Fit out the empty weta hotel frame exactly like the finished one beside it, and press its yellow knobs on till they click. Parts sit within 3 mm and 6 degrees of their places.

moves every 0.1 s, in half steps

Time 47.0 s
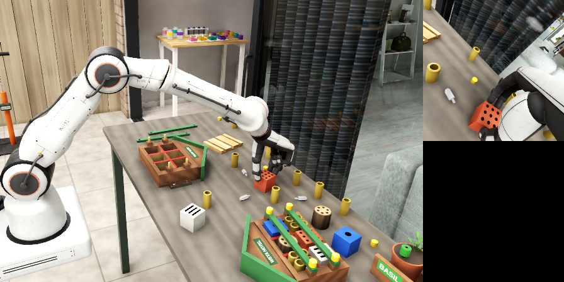C526 R554663529500600500575500567052t522528677i533602678m509600679r486557593l470556584e437565482

Rt499505500i500495500m500500499
Rt499500500i500495500
Rt500502500i501500500m500498499
Rt501509498i500497499m499492498r500500499l500500499
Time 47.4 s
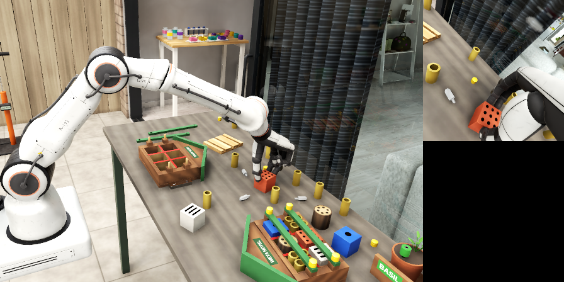C526 R554663529500600500575500567051t521528677i534600678m509600678r486557593l470556584e437565482

Rt502517497i499494499m499490498r500500496l500500496
Rt502522496i499491498m499488497l501500496
Ri499491498m500489497r500500496l501501496
Rt501522496i499491498r500500496l501501497
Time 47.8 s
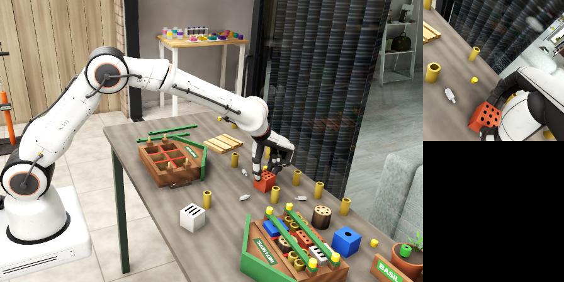C526 R554663529500600500575500567048t522529677i534598678m509598678r486557588l470557579e437565482

R494488501r500501496l501501497
R486468502r500501496l500501497
R470450508500498500500r500501496l500501497
R451442513500494500500
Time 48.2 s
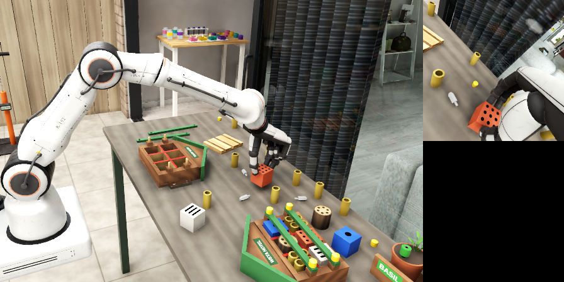C526 R551658529500600500574500567048t522530677i534599678m509598678r486558584l470558576e434562481

R437454518499484502500r499501497l500501497
R434466519498472503500
R430476521495466506500r499502498l500501498
R423476523497464508500
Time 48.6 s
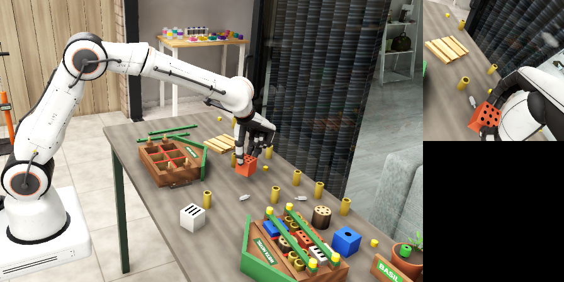C526 R535650534499600498559503581048t522530677i534599678m509598678r486559581l469559573e425556481

R418474524498462506500
R416474523498462506500r500502498
R415474525497462508500
R417476526497464508500
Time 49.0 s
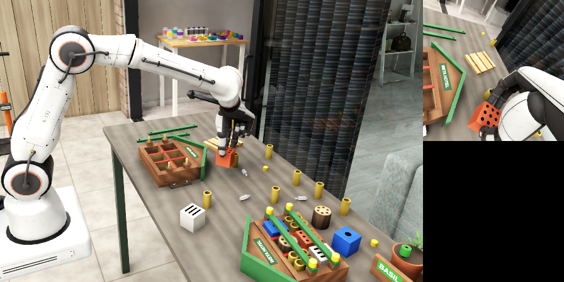C526 R517645539497600495534506594048t522530677i534599678m509598678r486561579l469559572e418553480

R417476526497464508500
R415474525497462508500
R416474523497462508500
R415476525497462508500
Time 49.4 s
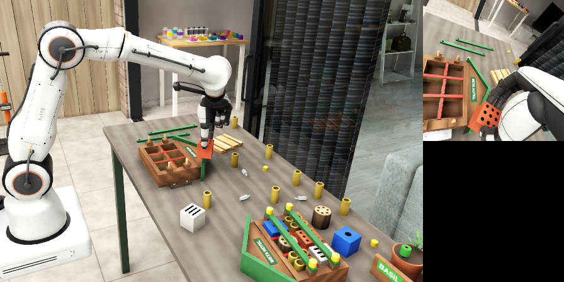C526 R499640544496600491507509599048t522530677i534599678m509598678r486561579l469559572e411550480

R415474525497464508500
R417474526498464509500
R415474525498464509500
R415476525497464508500
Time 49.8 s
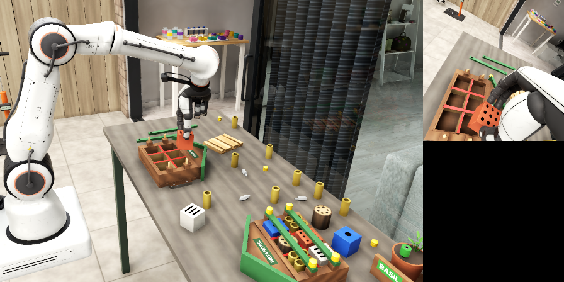C526 R481635549495599488480510597048t522530677i534599678m509598678r486561579l469559572e406548481

R421476524497464508500
R427480521497462508500
R434496519498470506500
R431520519499482504500
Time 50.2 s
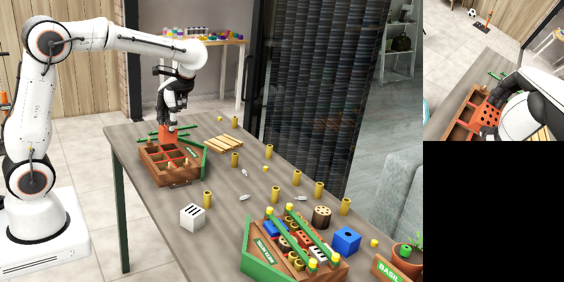C526 R466633554496599485457512590048t522530677i534599678m509598678r486561579l469559572e402548482

R442542515499492504500
R464556508
R486556502
R498546499
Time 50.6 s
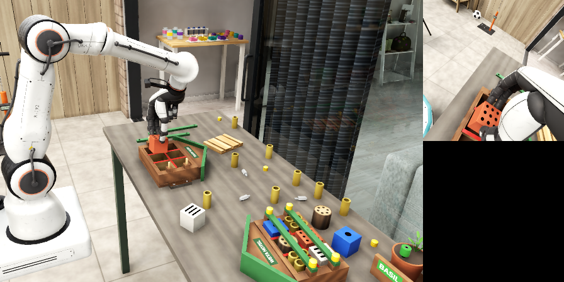C526 R459645555494599484455512589048t522530677i534599678m509598678r486561579l469559572e401547482

R500530497
hold
hold
hold
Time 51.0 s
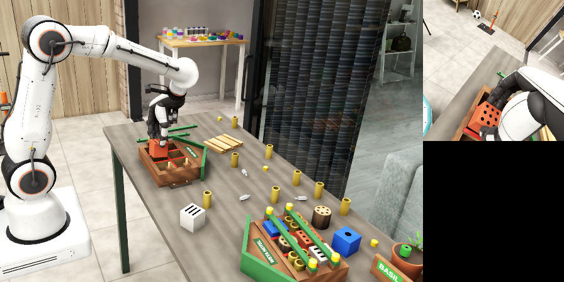C526 R459648555494599485455511589048t522530677i534599678m509598678r486561579l469559572e402548483

hold
hold
hold
R500496497
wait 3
R500502497501498498500
R501506496
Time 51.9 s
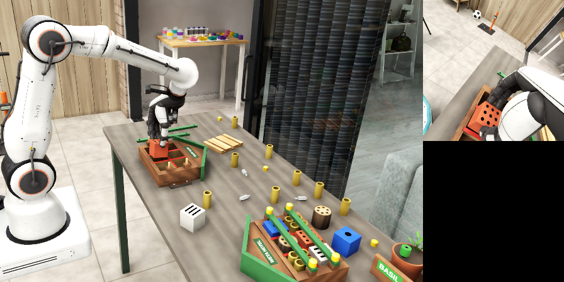C526 R459648555495599485454511588048t522530677i534599678m509598678r486561579l469559572e402548483

R501506496501500498500
R501504498
R500502503
R501502508
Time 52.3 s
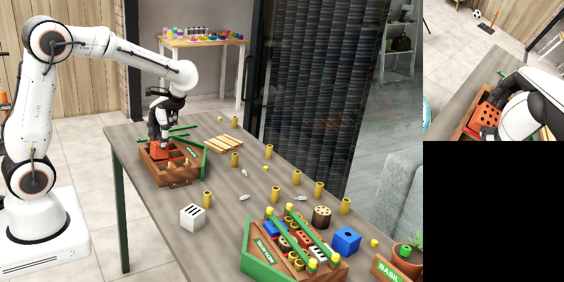C526 R460650556495599486455511589048t522530677i534599678m509598678r486561579l469559572e402548483

R501502506
R500504500
R496508492507500498500
R495514486514500495500
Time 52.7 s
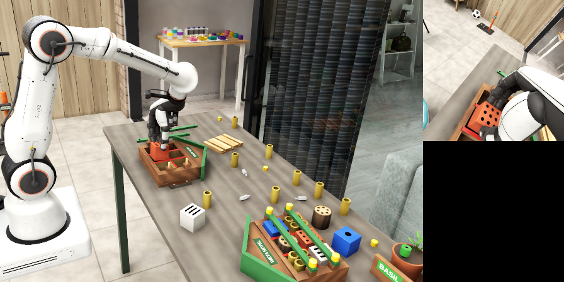C526 R460651556496599488455509589048t522530677i534599678m509598678r486561579l469559572e402548483

R494522481518500493500
R493528480520500493500
R495530486514500495500
R498528493
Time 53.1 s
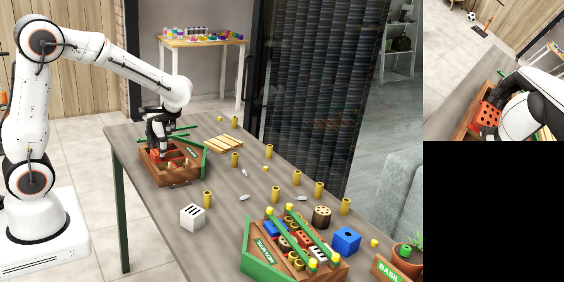C526 R459657553500600500455501589048t522530677i534599678m509598678r486561579l469559572e399547479

R500518497
hold
hold
hold
R498498499t500516497i499493499m500493499
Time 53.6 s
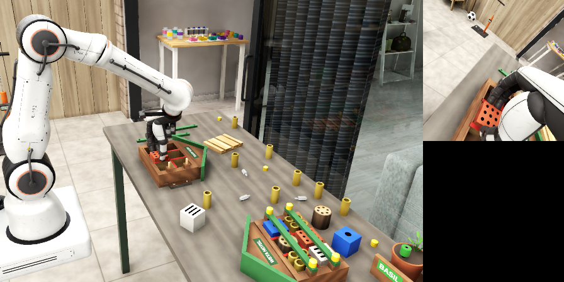C526 R459660553500600499455501589048t522530677i534599678m509598678r486561579l469559572e400547480

Rt500505499i500498499m500497499
Rt500499500i500501500m500500499
Rt500499500i500501500m500501500
Rt500499500i500502500m500502500
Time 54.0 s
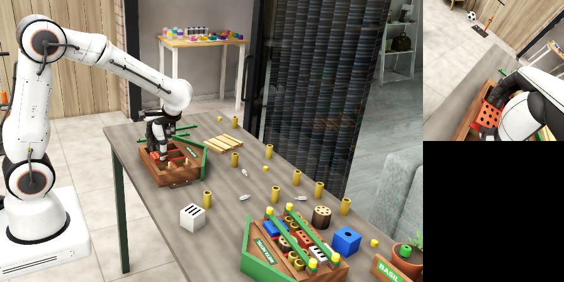C526 R459660553500600499455501589051t522527677i534600678m509600678r486561579l469559572e400547480

Rt500498500i500503500m500503500
Rt500495500i500506500m500507500r500499502l500499502
Rt500496500
Rt499500500i500504500r500497508l501497507
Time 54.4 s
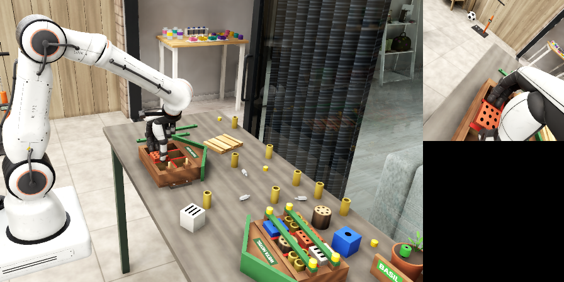C526 R459660553500600499455501589061t522523677i534605678m509606678r486560581l469559574e400547480

Rr500498506l501499504
Rr500496506l501498507
Rt500501500r500498505l501499506
hold
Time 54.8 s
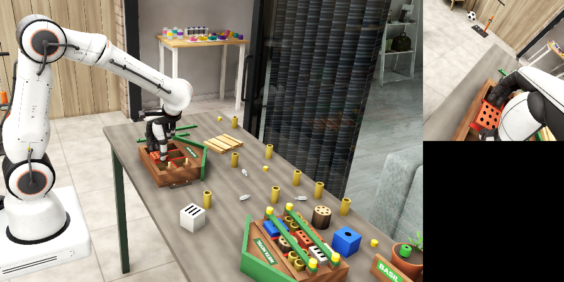C526 R459660553500600499455501589061t521525677i534607678m509607678r486556589l469556582e400547480

Rr500500503
Rr500501502l500500501
R501494498t500498500i500502500m500503500r500501502
R503476500t500493500i500508500m500508500
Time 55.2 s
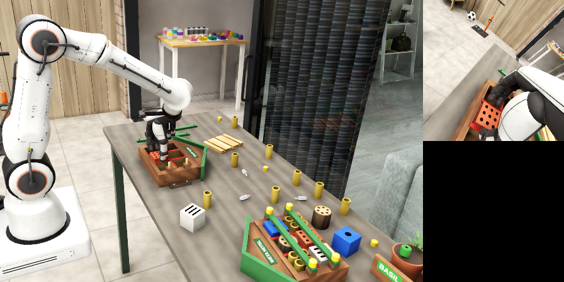C526 R459659553500600499455501589063t521524677i534608678m509609678r486557593l469556584e400547480

R511456498t500492500i500508500m500508500
R536440499
R561440495500504500500
R574458480499518502500
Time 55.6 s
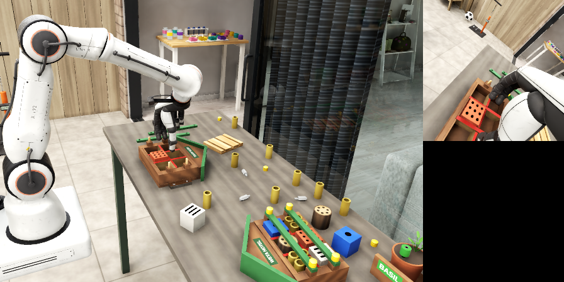C526 R468647553500600500458500591077t521517677i534615678m509616678r486557593l469556584e401547480

R576482464499530502500
R572496449500536500500
R571502438501538498500
R562502426501538498500
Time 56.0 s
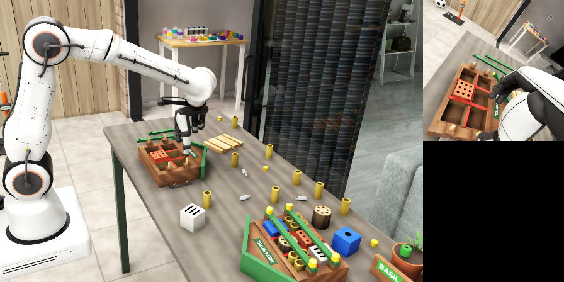C526 R484646542499600500483500599077t521517677i534615678m509616678r486557593l469556584e404548478

R557502415500538497500
R551502411500538497500
R547502408498538499500
R543502408498538499500
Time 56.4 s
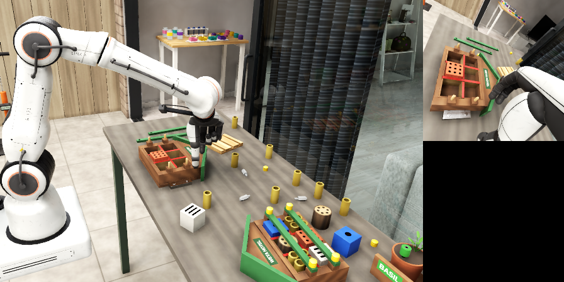C526 R496647523499600501512500599077t521517677i534615678m509616678r486557593l469556584e403547473

R538504404498538499500
R533504400498536499500
R529502400498536499500
R518502401497538498500
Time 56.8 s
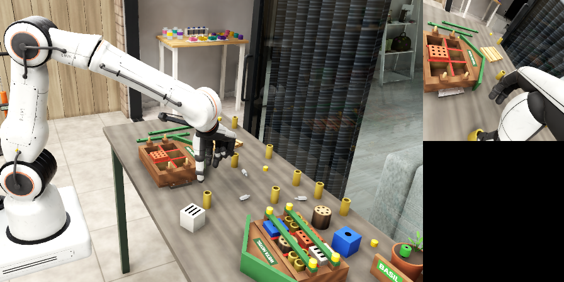C526 R503647502499600501539499592077t521517677i534615678m509616678r486557593l469556584e400546470

R508502402497538498500
R494504404498538499500
R483508408497536500500
R462518420497524500500
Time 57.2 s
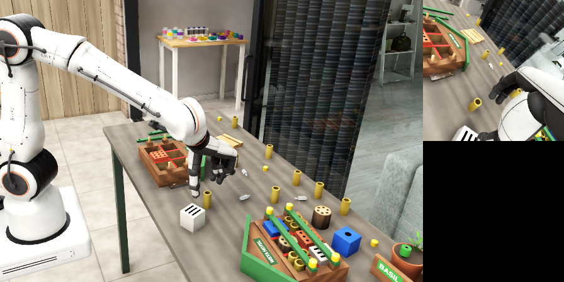C526 R501649482500600501562499579077t521517677i534615678m509616678r486557593l469556584e393545468

R450528436497512500500
R456534458
R471532479
R486520492
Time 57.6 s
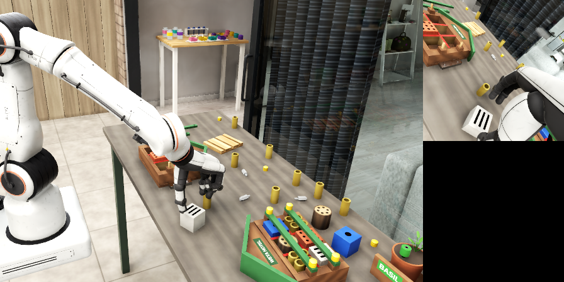C526 R494655474500600501564499577077t521517677i534615678m509616678r486557593l469556584e387545468

hold
R498500499
hold
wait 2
R499500502
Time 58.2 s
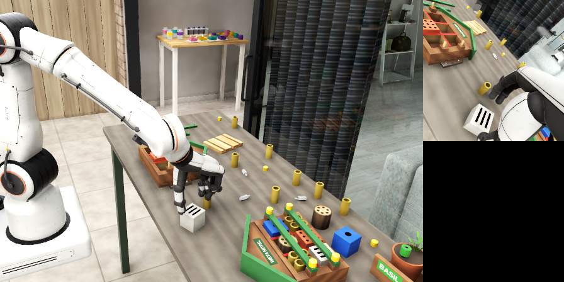C526 R493655474500600500564500577077t521517677i534615678m509616678r486557593l469556584e388545468

hold
hold
R500500500
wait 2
R498516503t500507500i500495500m500494500
R496532505
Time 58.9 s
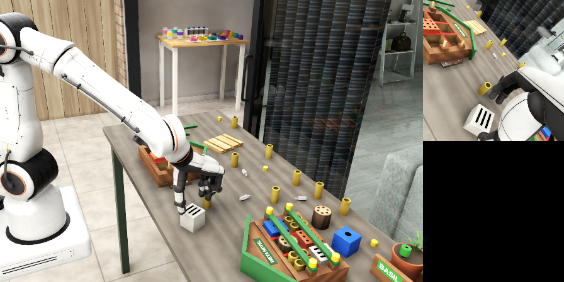C526 R493657475500600500564500577075t521518677i534614678m509614678r486557593l469556584e388545468

R498536503t500507500i500495500m500494500
R497528500500500497500t500504500i500495500m500494500
R497516500t500504500i500495500m500494500
R498504499t500504500i500495500m500494500
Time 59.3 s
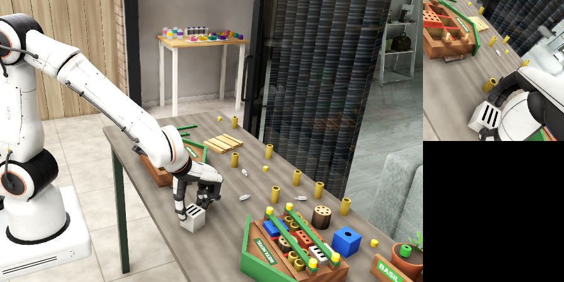C526 R493663475500600500564500577059t521526677i534607678m509606678r486557593l469556584e391545468

Rt500504500i500495500m500494500
Rt500505500i500495500m500494500
Rt500505500i500495500m500494500
Rt500500499i500495500m500499499
